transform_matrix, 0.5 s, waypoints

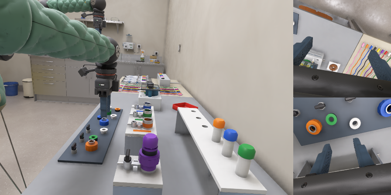R 652 -175 113, 0 0 -100, 13 99 0, 43. L 557 416 369, 0 0 -100, 0 100 0, 110. Base. Camera 701 -782 335, 15 95 -26, 99 -13 7
right matrix: -0.991 0.133 0.000 0.652 0.133 0.991 0.001 -0.175 0.000 0.001 -1.000 0.113; gripper: 0.043
left matrix: -1.000 0.000 -0.002 0.557 0.000 1.000 0.000 0.416 0.002 0.000 -1.000 0.369; gripper: 0.110
base: 0.000 0.000 0.000

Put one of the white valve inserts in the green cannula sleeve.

right matrix: -0.990 0.141 0.000 0.637 0.141 0.990 -0.002 -0.135 -0.001 -0.002 -1.000 0.074
left matrix: -1.000 0.000 -0.001 0.556 0.000 1.000 0.000 0.416 0.001 0.000 -1.000 0.369
